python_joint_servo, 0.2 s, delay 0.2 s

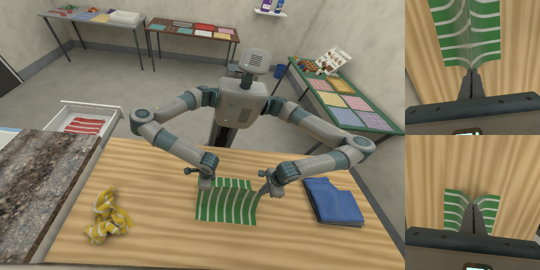R joints 103 40 -100 111 -81 84 -21, 564 -183 967, 0 0 -100, -100 -2 0, 2. L joints 106 34 -105 111 101 -81 -15, 557 144 967, 0 0 -100, -100 -2 0, 2. Torso joints 665. Base. Camera 856 -241 1752, -63 3 -77, -8 99 11
right.servo_j([1.800, 0.690, -1.752, 1.931, -1.419, 1.472, -0.373])
right.gripper.move(0.002)
left.servo_j([1.858, 0.595, -1.829, 1.932, 1.761, -1.405, -0.260])
left.gripper.move(0.002)
torso.move(0.665)
base.move(0.000, 0.000, 0.000)

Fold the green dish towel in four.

right.servo_j([1.898, 0.661, -1.712, 1.834, -1.346, 1.544, -0.438])
right.gripper.move(0.000)
left.servo_j([1.955, 0.579, -1.785, 1.846, 1.827, -1.477, -0.325])
left.gripper.move(0.000)
